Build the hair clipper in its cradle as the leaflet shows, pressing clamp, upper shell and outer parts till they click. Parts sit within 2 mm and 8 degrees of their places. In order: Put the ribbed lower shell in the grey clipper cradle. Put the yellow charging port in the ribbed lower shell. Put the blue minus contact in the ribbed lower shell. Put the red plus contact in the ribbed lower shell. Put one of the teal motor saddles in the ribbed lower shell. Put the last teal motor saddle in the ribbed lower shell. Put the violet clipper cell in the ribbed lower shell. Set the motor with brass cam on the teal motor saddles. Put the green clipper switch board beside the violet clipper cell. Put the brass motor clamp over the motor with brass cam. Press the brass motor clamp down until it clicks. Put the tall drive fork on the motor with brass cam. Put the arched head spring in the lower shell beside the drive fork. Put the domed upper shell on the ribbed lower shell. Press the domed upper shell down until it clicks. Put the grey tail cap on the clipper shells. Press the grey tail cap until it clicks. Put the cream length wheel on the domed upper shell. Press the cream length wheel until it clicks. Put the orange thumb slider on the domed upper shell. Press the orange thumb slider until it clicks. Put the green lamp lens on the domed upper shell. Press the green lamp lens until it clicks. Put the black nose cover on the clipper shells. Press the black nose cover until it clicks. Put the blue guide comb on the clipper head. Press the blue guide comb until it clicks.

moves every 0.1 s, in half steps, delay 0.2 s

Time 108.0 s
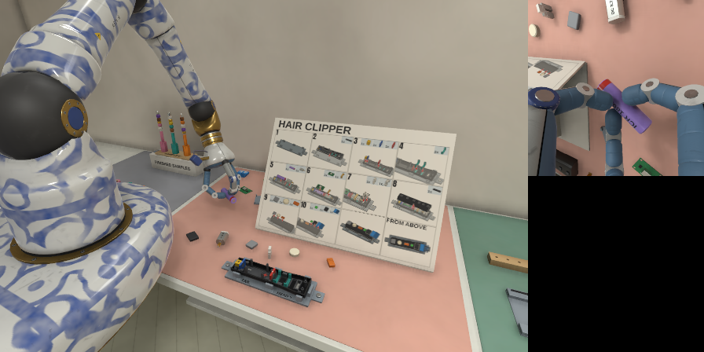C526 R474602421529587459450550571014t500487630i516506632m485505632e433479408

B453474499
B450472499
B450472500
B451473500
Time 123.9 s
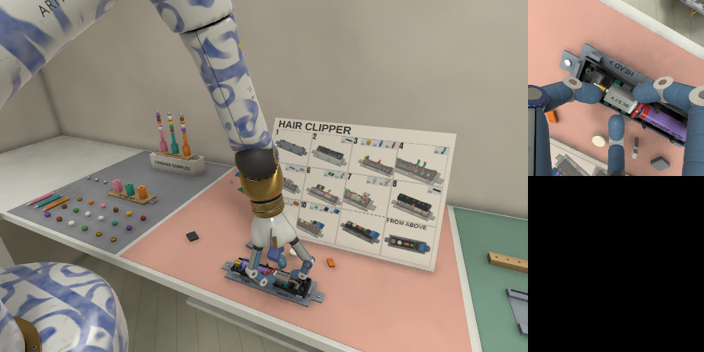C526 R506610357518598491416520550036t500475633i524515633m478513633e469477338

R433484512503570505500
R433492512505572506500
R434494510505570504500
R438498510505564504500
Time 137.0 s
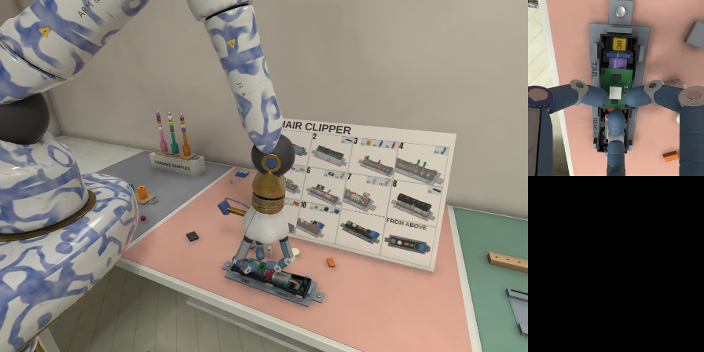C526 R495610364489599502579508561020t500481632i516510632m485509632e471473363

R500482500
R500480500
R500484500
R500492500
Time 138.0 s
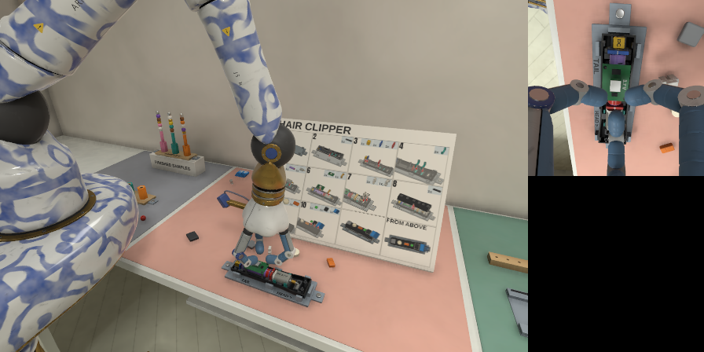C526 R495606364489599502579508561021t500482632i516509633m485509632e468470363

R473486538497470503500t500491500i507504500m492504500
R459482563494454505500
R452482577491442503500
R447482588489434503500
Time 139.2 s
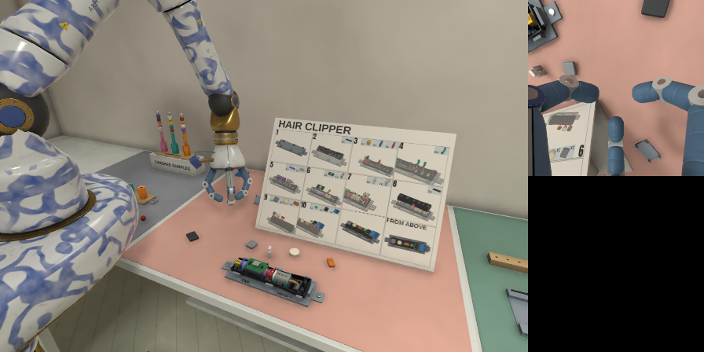C526 R474599412503596472473528592038t500473632i523513633m477513632e444468400

R548510612492446491500
R564510602494452492500
R578510592497458491500
R588510585499462491500
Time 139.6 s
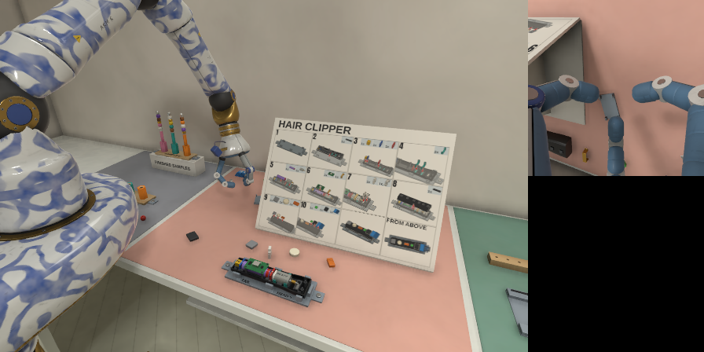C526 R483601438521593470439536570038t500473632i523513633m477513632e439478413

R597508579499464491500
R600508569499468491500
R598510563501472492500
R585510550502478492500
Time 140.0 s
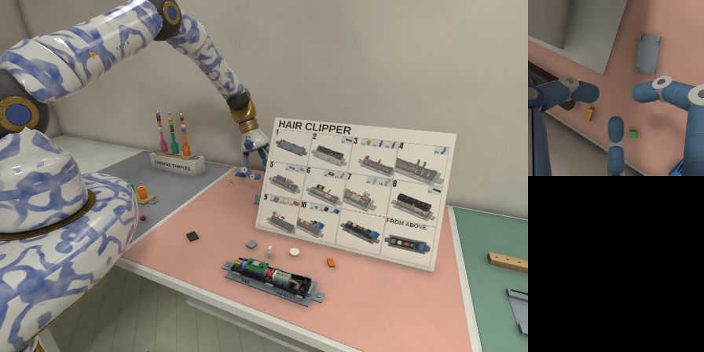C526 R501603456533591475424542550038t500473632i523513633m477513632e444492419

R569512539502482494500
R550518527501488496500
R531522514501492496500
R515514505
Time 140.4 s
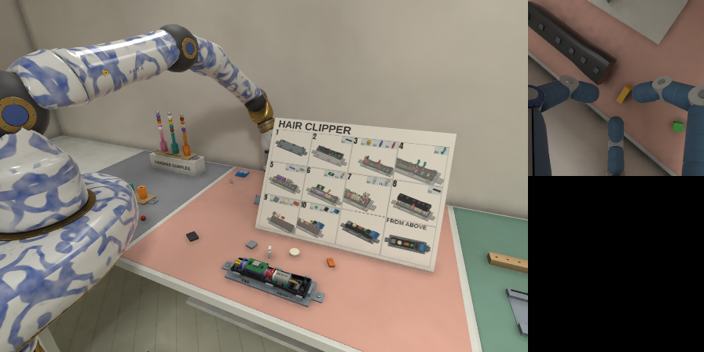C526 R517605467540589480419545537038t500473632i523513633m477513632e451508421

R506504500
hold
hold
R501500498
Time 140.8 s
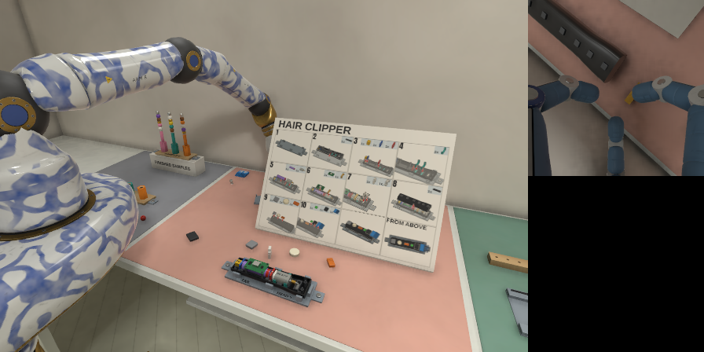C526 R520608468542589481418546535038t500473632i523513633m477513632e452514421

hold
R500508500
R502522501502498501500
R503532499
R503530499
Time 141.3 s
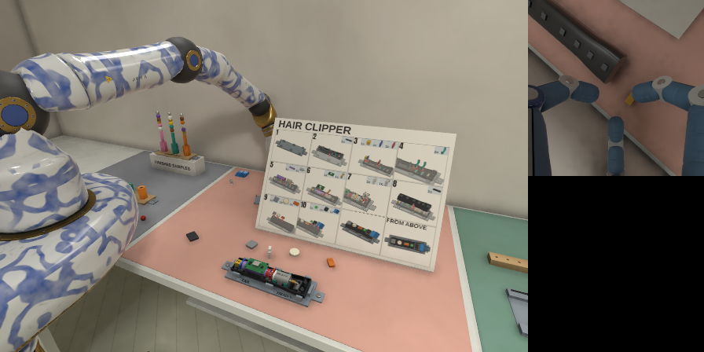C526 R520608468542589482418546536038t500473632i523513633m477513632e452515421

R500524500
R500516500
R500510500
hold
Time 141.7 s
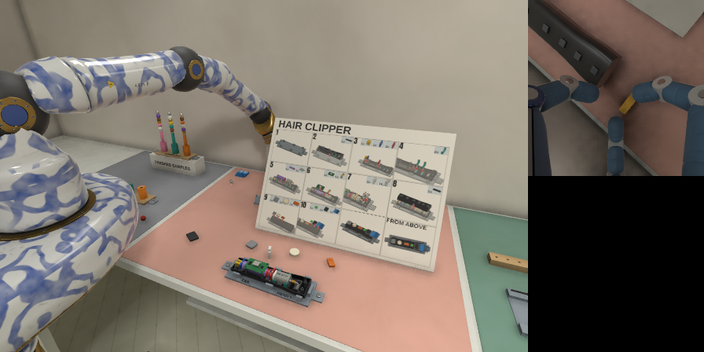C526 R521614468542589482418545535038t500473632i523513633m477513632e453519421

hold
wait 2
Rt500504500i497499500m502499500
Rt500506500i495498500m504498500
hold
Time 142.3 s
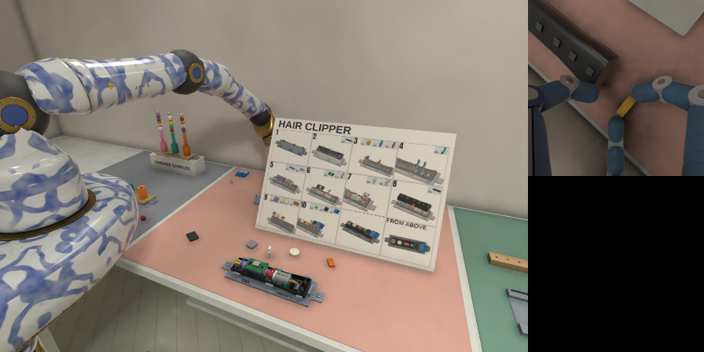C526 R521616468542589483418545535038t500473632i523513633m477513632e453520421

Rt500504500i496498500m504498500
Rt500499500i498499499m501499500
Rt500500499i495497497m504498498
hold
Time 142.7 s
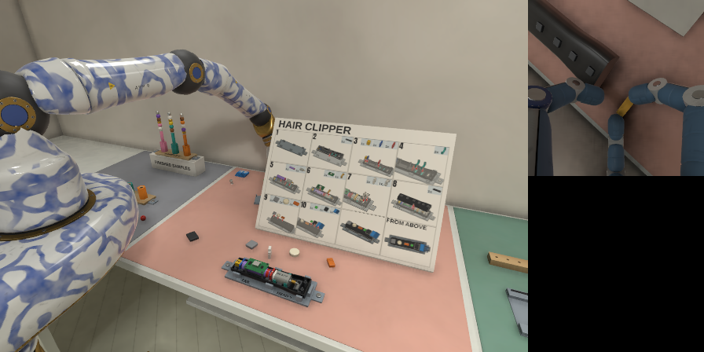C526 R521616468542589483418545535029t500479632i520511633m480512633e453520421

Rt500503499i494497497m506498497
hold
hold
hold
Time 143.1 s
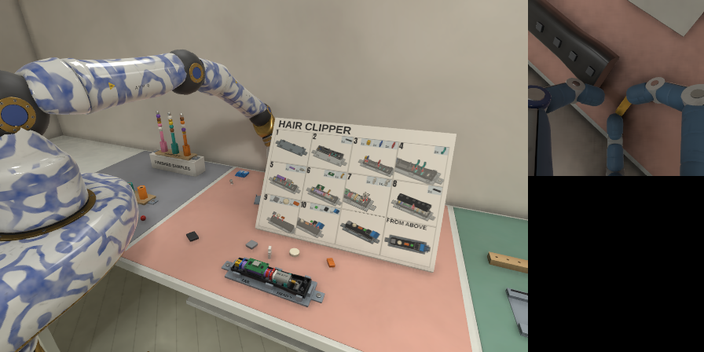C526 R521616468542589483418545535028t500479631i519509632m479511633e453520421

R500494500
R496488499
R487476489500504500500
R471468478500508500500
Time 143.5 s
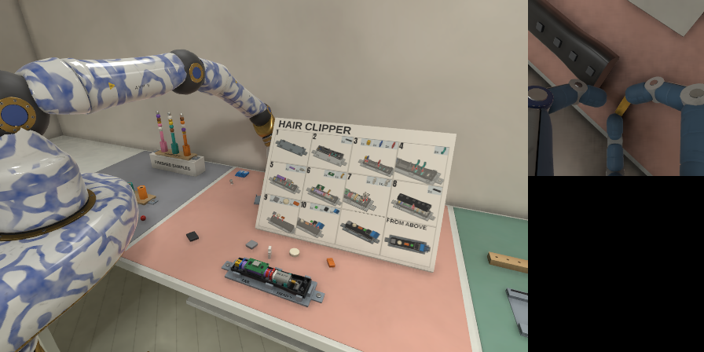C526 R521615468542589483418545535026t500481631i519508632m479510633e453520421

R448464460500516500500
R424468442499526502500
R409470429499532502500
R403472423497536501500
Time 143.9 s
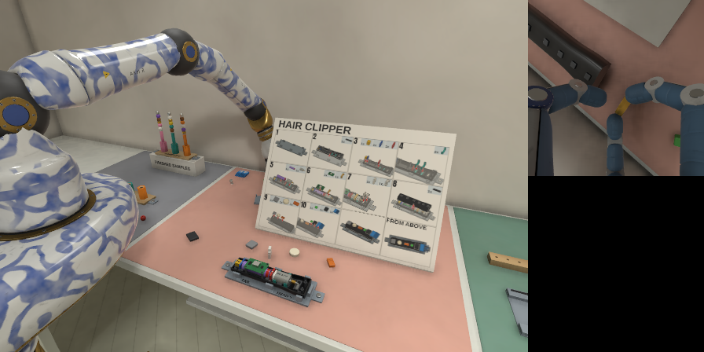C526 R514610463541589481420545540026t500481631i519508632m479510633e449507421

R405472417497542501500
R408474412497548501500
R416474408499556502500
R422476402499564504500
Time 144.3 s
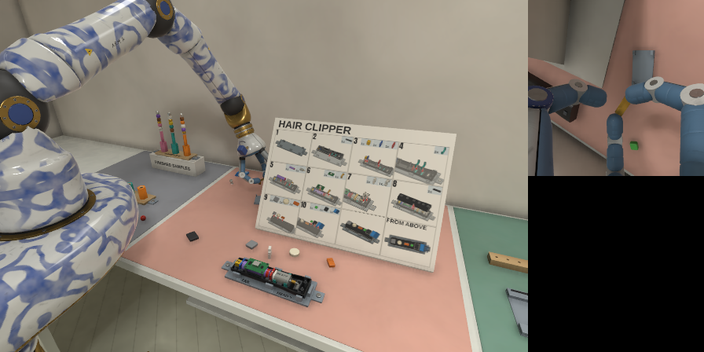C526 R494603447535589471433545559026t500481631i519508632m479510633e439489420

R436478398497570503500
R451480396497576503500
R466482401499580502500
R484486407499580502500
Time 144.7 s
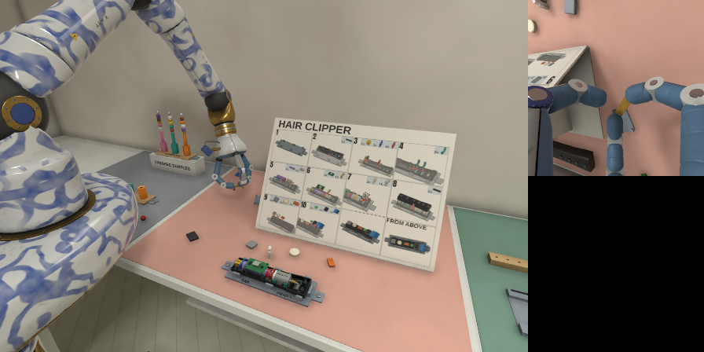C526 R478598426519590460465545582026t500481631i519508632m479510633e434477415

R499492410499580504500
R513498414499580504500
R524502419499578502500
R531504424499578502500
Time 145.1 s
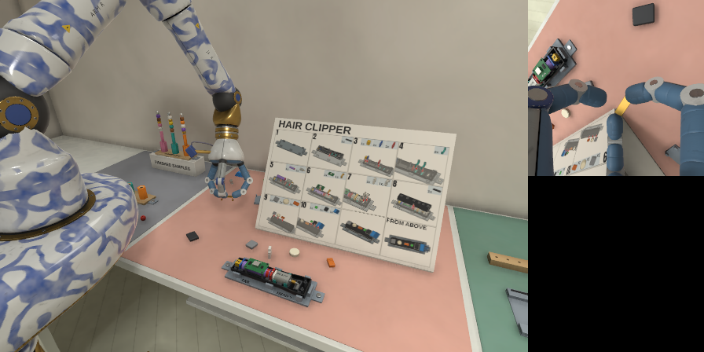C526 R473595406493590456516544588026t500481631i519508632m479510633e440471407

R538506426499578502500
R546510429500576500500
R550510430500576500500
R552512430500578500500
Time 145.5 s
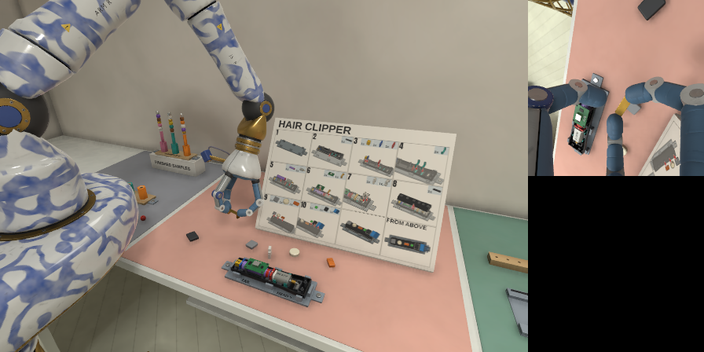C526 R478596390469589467562545565026t500481631i519508632m479510633e453473397

R552514428500576500500
R553514431500574500500e554530444
R554514435500574500500
R553516439500572500500
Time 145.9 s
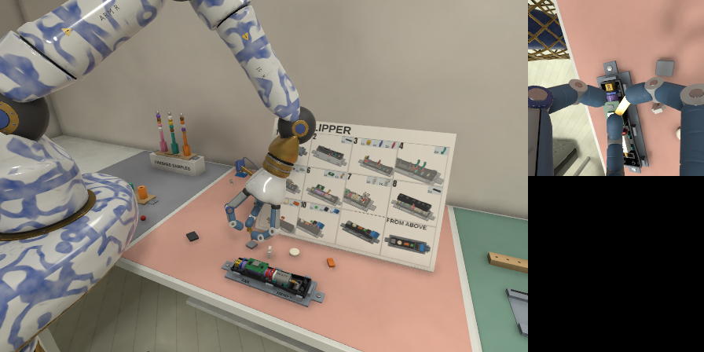C526 R488599375456589489587545521026t500481631i519508632m479510633e467478385

R544520447501562498500
R537522457501550498500
R523524474501532498500
R512528487501516498500
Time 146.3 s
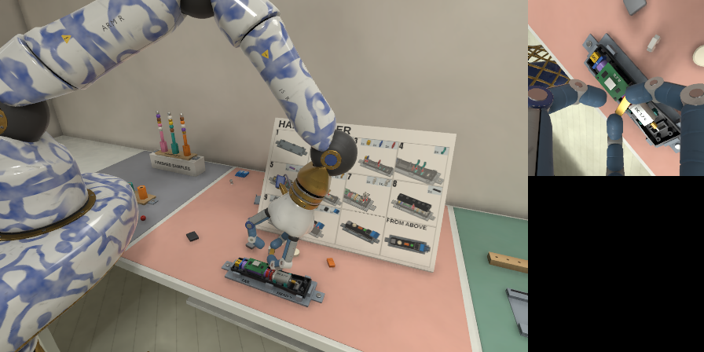C526 R499603363456589512585546475026t500481631i519508632m479510633e477485373

R504520495
hold
R500498500500500500500
R500498500
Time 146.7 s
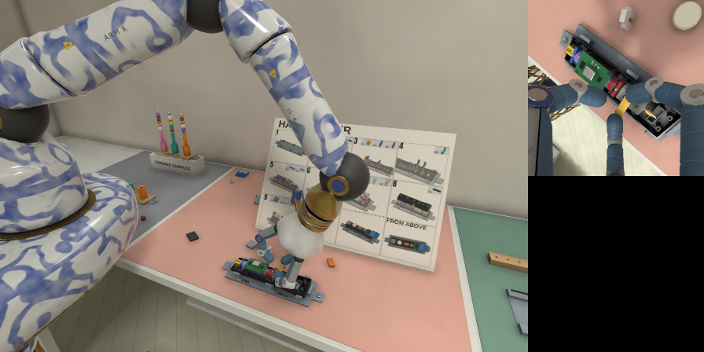C526 R503608360459589519581545462026t500481631i519508632m479510633e480489368

hold
hold
R501500496498506499500
R502502494496514501500
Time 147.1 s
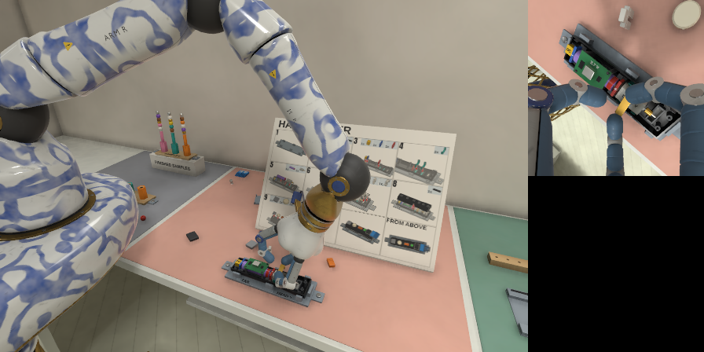C526 R503608359459589519581545462026t500481631i519508632m479510633e480489368

R502502494
R501502498
R500502500
R500504500
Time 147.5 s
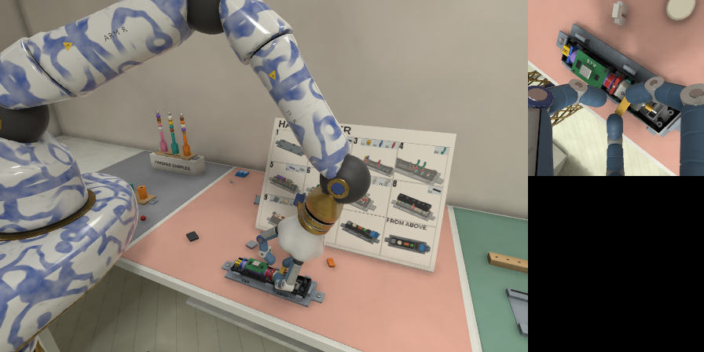C526 R503608359460589520578545456026t500481631i519508632m479510633e480490368

R500508500
R500512500
R500510500
R498508499
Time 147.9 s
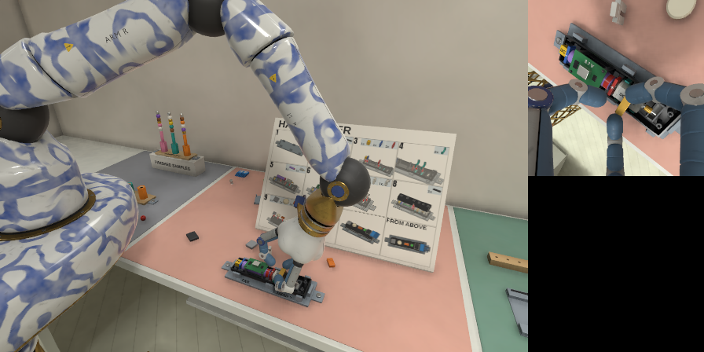C526 R503609359460589520578545456026t500481631i519508632m479510633e481490368

hold
hold
hold
Rt500499500i496501499m505499498
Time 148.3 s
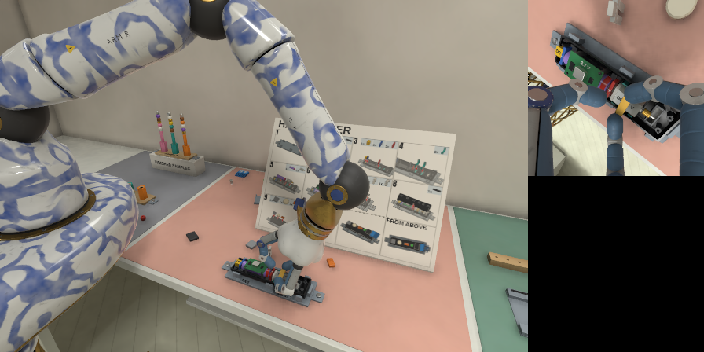C526 R503611359460589520578545456026t500481631i519507632m480510633e481492368

Rt500496501i499503500m502500499
Rt500493502i503505501m498502500
Rt500493501i504506501m497503500
Ri504506500m496503500
Ri502504500
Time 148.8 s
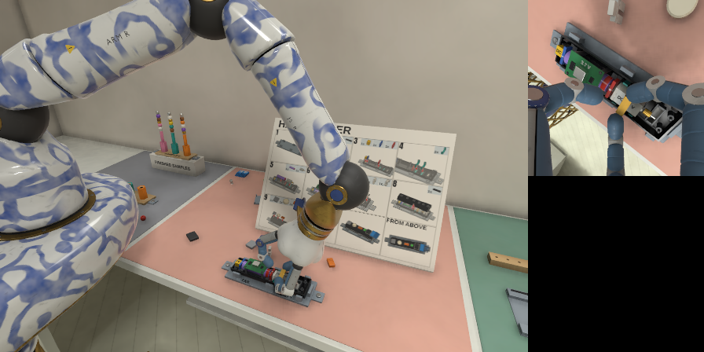C526 R503611359460589520578545456031t500476632i521510632m480511632e481492368

Ri500502500
Ri499500500
R502492501
R500478500
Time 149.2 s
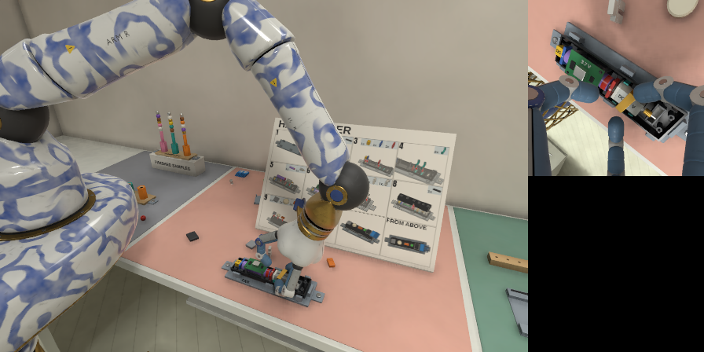C526 R503611359460589520578545456039t500473632i524514633m476514632e481492368

R500476500
R500486500
hold
hold
